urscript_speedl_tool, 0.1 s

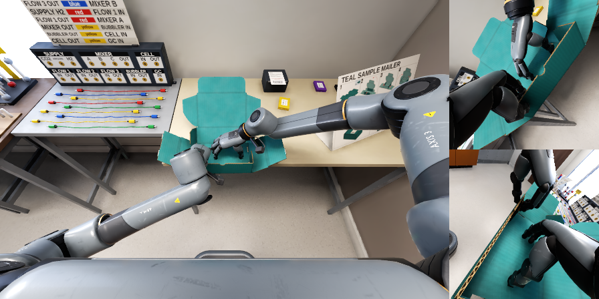R 14 605 396, -2 100 0, -100 -2 7, 85, tips 17 -6 123, 28 96 125, 6 95 123, -17 97 121. L -87 565 323, -20 98 5, -23 0 -97, 3, tips 16 -40 121, 25 -62 124, 6 -56 122, -14 -59 121. Base. Head 0 55. Camera 1482, 0 82 58, 100 0 0

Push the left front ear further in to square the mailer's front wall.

speedl(in_tool([0.000, 0.000, 0.000, 0.00, 0.00, 0.00]), a=5) # right
rq_move(38) # right
set_thumb([0.000, 0.000, 0.000]) # right
set_index([0.000, 0.000, 0.000]) # right
set_middle([0.000, 0.000, 0.000]) # right
set_ring([0.000, 0.000, 0.000]) # right
speedl(in_tool([-0.011, -0.003, 0.002, 0.00, 0.00, 0.00]), a=5) # left
rq_move(255) # left
set_thumb([0.008, -0.013, -0.011]) # left
set_index([-0.001, 0.004, -0.013]) # left
set_middle([0.000, 0.014, -0.010]) # left
set_ring([0.003, 0.012, 0.000]) # left
set_base([0.000, 0.000, 0.00])
set_head([0.00, 0.00])
